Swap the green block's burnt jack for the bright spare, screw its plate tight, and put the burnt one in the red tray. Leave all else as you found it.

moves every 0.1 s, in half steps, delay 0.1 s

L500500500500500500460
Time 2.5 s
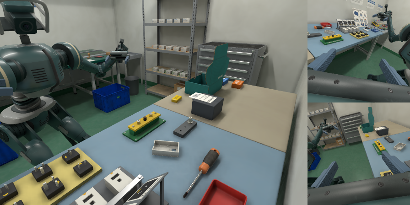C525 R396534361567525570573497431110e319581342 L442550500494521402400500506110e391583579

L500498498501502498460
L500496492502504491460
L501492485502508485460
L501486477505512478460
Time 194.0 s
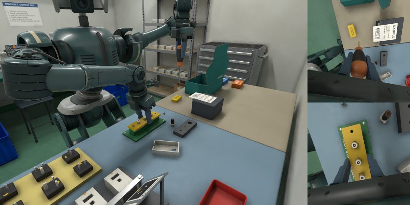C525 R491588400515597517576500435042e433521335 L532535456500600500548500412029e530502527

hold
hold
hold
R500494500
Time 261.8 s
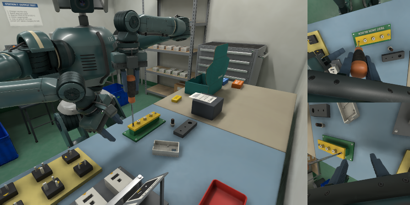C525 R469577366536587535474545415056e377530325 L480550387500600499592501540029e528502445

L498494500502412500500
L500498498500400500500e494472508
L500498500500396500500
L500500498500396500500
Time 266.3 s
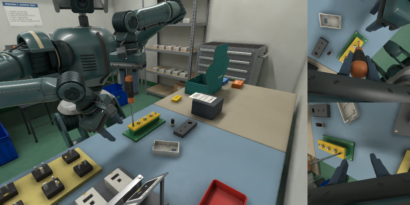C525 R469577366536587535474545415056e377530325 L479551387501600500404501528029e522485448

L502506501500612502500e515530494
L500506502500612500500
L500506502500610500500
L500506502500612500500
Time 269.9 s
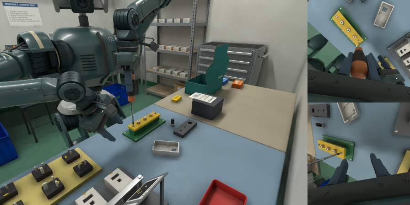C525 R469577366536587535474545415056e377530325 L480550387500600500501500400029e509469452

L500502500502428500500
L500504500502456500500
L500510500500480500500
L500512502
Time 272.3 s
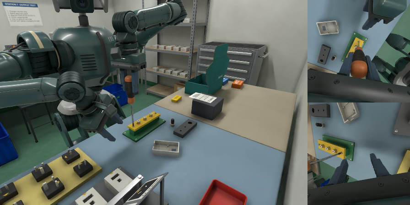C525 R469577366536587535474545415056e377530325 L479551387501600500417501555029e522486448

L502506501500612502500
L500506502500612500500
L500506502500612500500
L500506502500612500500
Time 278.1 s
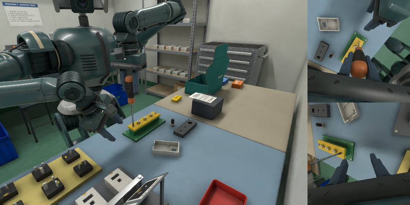C525 R469577366536587535474545415056e377530325 L479551387500600500411500546029e522486448

L502506501500612500500e515530494
L502506501500612502500
L500506502500612500500
L500506502500612500500
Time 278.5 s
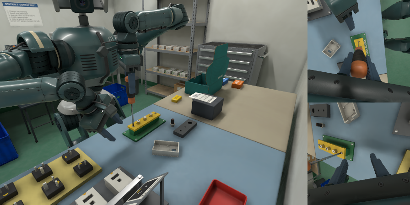C525 R469577366536587535474545415056e377530325 L479551387500600499473501596029e525492447

L500506502500612500500e509526496
L502506501502614501500
L502506501502614500500
L503506503502612500500
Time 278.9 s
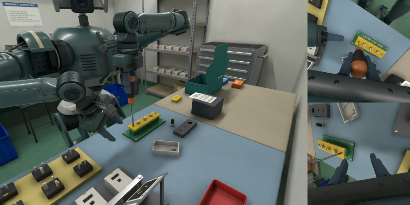C525 R469577366536587535474545415056e377530325 L479551387500600499551501586029e527497446

L503504503502602500500e505520497
L501496504502552500500
L501488504502494500500
L501486504502444500500
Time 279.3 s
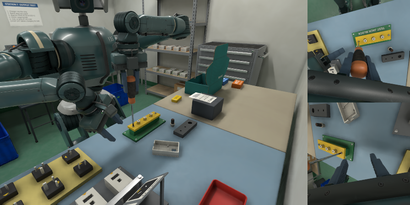C525 R469577366536587535474545415056e377530325 L479551387500600499592501539029e528501445

L500494500502412501500
L500498498502400501500
L498498499500398500500e491472506
L498498500500398500500
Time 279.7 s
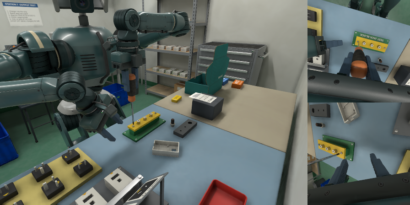C525 R469577366536587535474545415056e377530325 L480550387500600500557500582029e527497446

L500500500500398500500
L500500498500396500500
L500500498500396500500
L500500498500398500500e487470505
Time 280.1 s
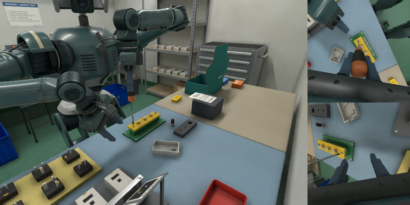C525 R469577366536587535474545415056e377530325 L479550387500600500484500599029e525492447

L500498500500398500500
L500498500500398500500
L500500498502398500500
L500500498502396500500
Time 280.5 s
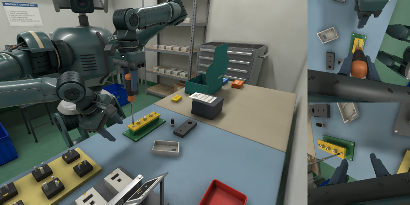C525 R469577366536587535474545415056e377530325 L479550387500600500420500559029e523486449

L500498500500396500500e479466507
L500498500500398500500
L500500500500398500500
L500500498500398500500
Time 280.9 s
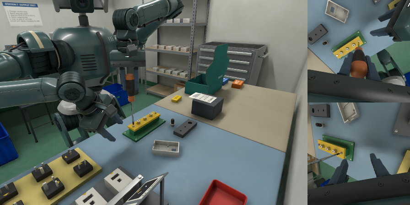C525 R469577366536587535474545415056e377530325 L479550387500600500401500486029e518479450

L500500500500398500500e473468507
L500500500500396502500
L500500500500396502500
L502500500500398500500
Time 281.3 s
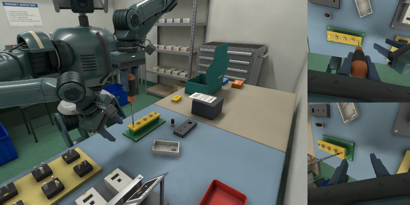C525 R469577366536587535474545415056e377530325 L480550387500600500431500428029e513473451

L502500500502398500500
L500500500502398500500e457466502
L500500500500402500500
L500502500500428500500
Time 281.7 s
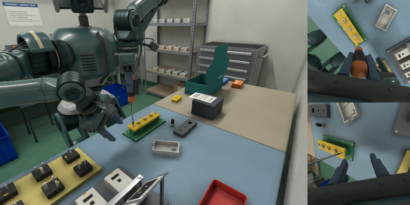C525 R469577366536587535474545415056e377530325 L480550387500600500501500400029e505466452

L500504500500456500500
L500508500500478500500
L500512500
L500510500
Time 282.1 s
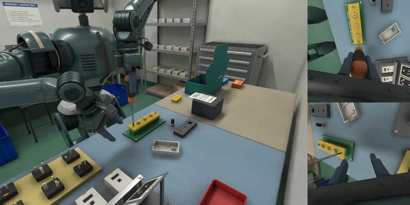C525 R469577366536587535474545415056e377530325 L480551387500600500547500412029e500463452

hold
hold
L500506500500546500500
L500506500500590500500
L502506500500608500500
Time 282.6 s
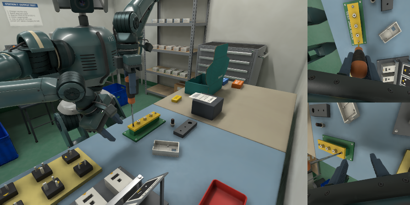C525 R469577366536587535474545415056e377530325 L480552387500600500545500411029e502464451

L502506500498610500500
L500506500498612500500
L500506500500612500500
L500506500500612500500e530532495
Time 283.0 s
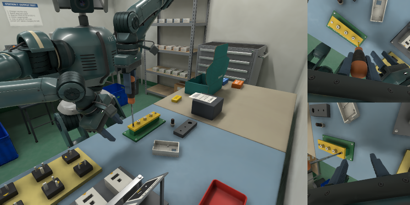C525 R469577366536587535474545415056e377530325 L480552387500600500461500408029e511471451

L502506501498612500500
L500506502498612500500
L500506500500612500500
L500506500500612500500
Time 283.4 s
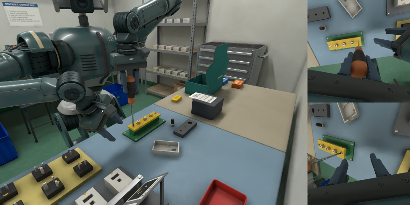C525 R469577366536587535474545415056e377530325 L479552387500600500411500455029e517478450

L500506502500606500500e519530495
L500506502498570500500
hold
L500506500500518500500
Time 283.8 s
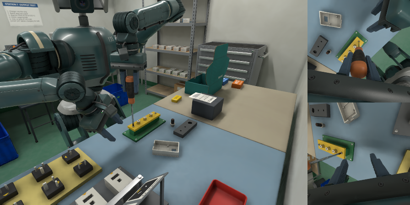C525 R469577366536587535474545415056e377530325 L479552387500600500403500526031e521483449

hold
hold
L498504500500498500500
L498502500500486500500
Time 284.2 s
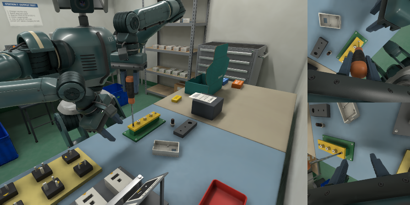C525 R469577366536587535474545415056e377530325 L480552387500600500404500527030e521484449

L500494500500486500500
L500484502
L506472509500504500500
L517468518500510500500
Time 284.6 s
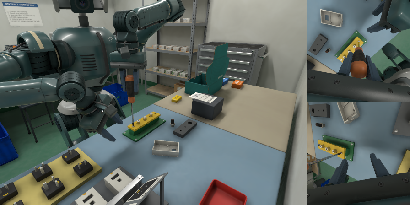C525 R469577366536587535474545415056e377530325 L479550387500600500402500520030e520482449

L532476537500516500500
L544488553500524500500
L555498563500530500500
L558504568500532500500e542516578
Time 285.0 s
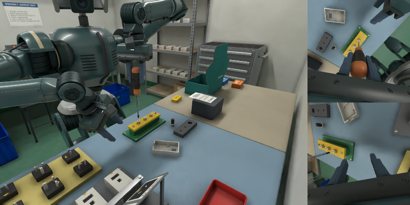C525 R469577366536587535474545415056e377530325 L484545393500600500404500529030e525482458

L556508567500532500500e536518578
L552508559500530500500
L538508544502522500500
L524506529502512500500
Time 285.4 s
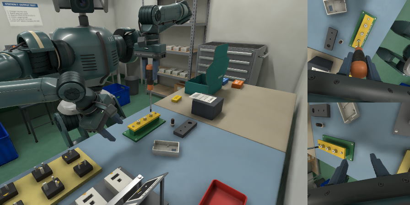C525 R469577366536587535474545415056e377530325 L498547408500600499415500553030e534487475

L512502514500506500500
L503500503500502500500
hold
hold
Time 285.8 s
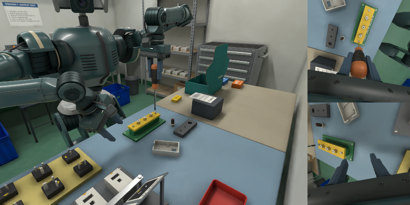C525 R469577366536587535474545415056e377530325 L501547412500600500419500558030e536489479

hold
hold
L502506501
L505512503
L503514503
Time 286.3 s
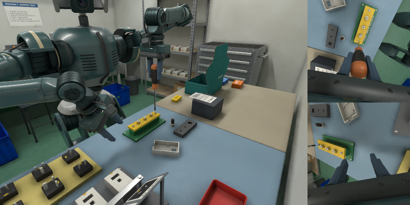C525 R469577366536587535474545415056e377530325 L501548412500600500418500558030e536489479

L500514500
L500516500
L500516500
L500510500
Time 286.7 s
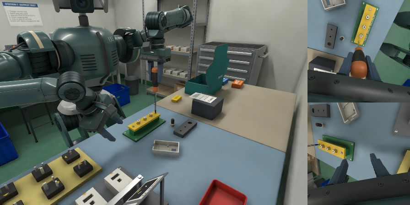C525 R469577366536587535474545415056e377530325 L501551413500600500418500558030e536490479

hold
hold
L500508500498532500500
L500508500498560499500e504510501
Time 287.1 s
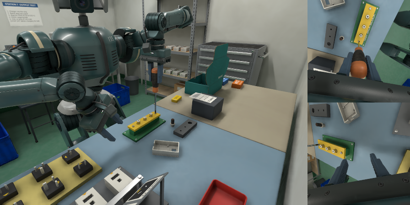C525 R469577366536587535474545415056e377530325 L501551413500600500420500560030e536490479

L500506500500546500500
L502506500500518500500
hold
hold
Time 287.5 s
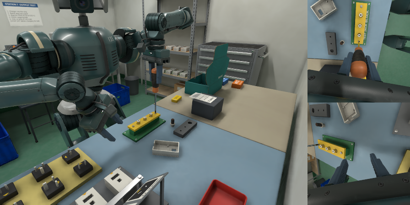C525 R469577366536587535474545415056e377530325 L501552413500600500436500577030e537492479

R504492501499496496494 L500504500500500498500
R509484502496492493500 L500502500500492498500
R517470504494486485500 L500494500500490500500
R524458506491482480500 L500482500
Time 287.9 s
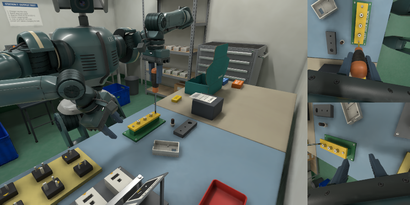C525 R470575367538586535479545413050e377529325 L501552413500600500433500574030e537491479

R525452508490480478500 L500462498498502499500
R525448508490478476500 L501452498496506499500
R527448508490476476500 L504456493493512498500
R529448507490476476500 L505466486489518499500
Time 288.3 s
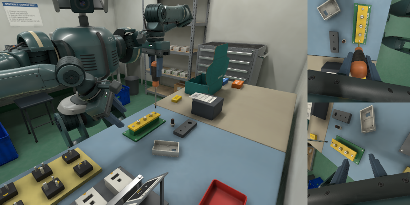C525 R475564368547581535501539408050e379528324 L502544412500600498435502576030e536489480

R529448507489476474500 L506474482485524498500
R527446510491476473500 L507480480481530497500
R527446510491476473500 L507484478480532495500
R529446507489476474500 L506484476480532495500e504506516
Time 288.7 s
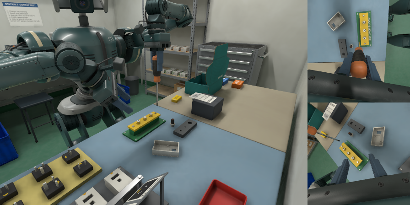C525 R481552370555574538525530408050e381527324 L503538408501599486451513586030e536490483

R527448508490478476500 L506482476481530497500e504508516
R525446510490478476500e518488498 L507482478481530497500e506512517
R527446510489476474500 L507484478481530497500
R527446510489476474500 L507482478481532497500
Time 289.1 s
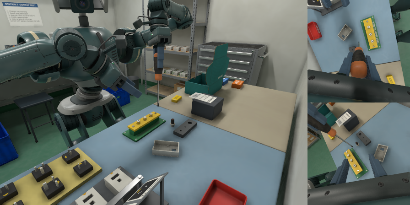C525 R487540372561567543545515412050e385525323 L504535403499596471472527592030e537492486

R525448508490476476500 L507482478481532497500
R525446508490476476500 L505482480478530495500
R525448510490478476500 L505482480478530495500
R525450510492478475500 L503482481481530497500
